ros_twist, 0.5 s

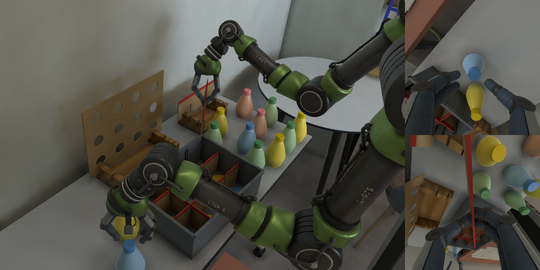R 612 -227 216, -17 29 -94, -89 -45 2, 0, tips 0 -8 144, 12 7 146, -12 7 146. L 521 329 164, 0 0 -100, 84 55 0, 44, tips 0 31 145, 12 -30 147, -12 -30 146. Base. Camera 170 751 898, 32 -72 -62, -88 -47 8

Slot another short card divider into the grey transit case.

right_twist: {linear: {x: -0.091, y: 0.200, z: 0.001}, angular: {x: -0.04, y: 0.02, z: 0.72}}
right_gripper: {position: 0.000}
right_thumb: {thumb_x: 0.000, thumb_y: 0.000, thumb_z: 0.000}
right_index: {index_x: 0.000, index_y: 0.000, index_z: 0.000}
right_middle: {middle_x: 0.000, middle_y: 0.000, middle_z: 0.000}
left_twist: {linear: {x: 0.000, y: 0.001, z: 0.000}, angular: {x: 0.00, y: 0.00, z: 0.00}}
left_gripper: {position: 0.044}
left_thumb: {thumb_x: 0.000, thumb_y: 0.000, thumb_z: 0.000}
left_index: {index_x: 0.000, index_y: 0.000, index_z: 0.000}
left_middle: {middle_x: 0.000, middle_y: 0.000, middle_z: 0.000}
cmd_vel: {linear: {x: 0.000, y: 0.000}, angular: {z: 0.000}}
